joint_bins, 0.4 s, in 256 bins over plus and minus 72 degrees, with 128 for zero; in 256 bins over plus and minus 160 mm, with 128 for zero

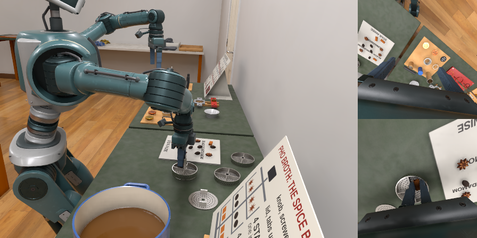R joints 93 48 -117 111 -98 67 -81, 409 -211 38, 1 -1 -100, 57 82 -1, 14. L joints 122 52 -103 105 112 -98 52, 424 240 310, 0 0 -100, 0 100 0, 110. Torso joints 390. Base. Camera 100 -1020 531, 32 88 -36, 95 -32 4

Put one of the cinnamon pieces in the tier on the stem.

128 129 128 128 128 127 127 68 128 128 128 128 128 128 128 255 128 128 128 128
